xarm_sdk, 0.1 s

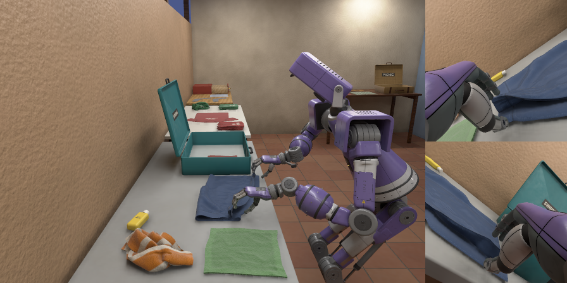R 415 -229 46, 54 -9 -84, 84 -1 54, 43, tips 15 18 124, 21 75 126, 4 76 125, -12 76 122. L 534 152 48, 57 0 -82, -82 1 -57, 43, tips 14 -18 124, 21 -76 125, 4 -76 125, -12 -76 122. Base. Camera 611 1325 683, 3 -96 -28, -100 -3 -2
right.set_servo_cartesian([415.1, -229.4, 46.5, 147.0, 4.0, 86.7])
right.set_gripper_position(377)
right.move_thumb(14.8, 18.0, 124.5)
right.move_index(20.9, 75.3, 125.6)
right.move_middle(3.9, 75.8, 125.3)
right.move_ring(-12.5, 76.1, 121.9)
left.set_servo_cartesian([534.1, 151.7, 47.8, -145.2, 0.2, -90.7])
left.set_gripper_position(380)
left.move_thumb(14.5, -18.0, 124.4)
left.move_index(20.9, -75.9, 125.3)
left.move_middle(3.7, -75.8, 125.3)
left.move_ring(-12.4, -76.4, 121.9)
base.move(0.0, 0.0, 0.0)

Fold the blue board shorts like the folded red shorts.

right.set_servo_cartesian([411.2, -229.7, 46.5, 147.9, 4.1, 86.8])
right.set_gripper_position(374)
right.move_thumb(15.0, 18.2, 124.5)
right.move_index(20.9, 75.4, 125.6)
right.move_middle(4.0, 75.8, 125.3)
right.move_ring(-12.4, 76.1, 121.9)
left.set_servo_cartesian([530.3, 151.4, 48.3, -145.8, -0.1, -90.9])
left.set_gripper_position(381)
left.move_thumb(14.6, -17.7, 124.4)
left.move_index(20.8, -76.0, 125.2)
left.move_middle(3.7, -75.9, 125.3)
left.move_ring(-12.4, -76.4, 121.8)
base.move(0.1, 0.0, 0.0)
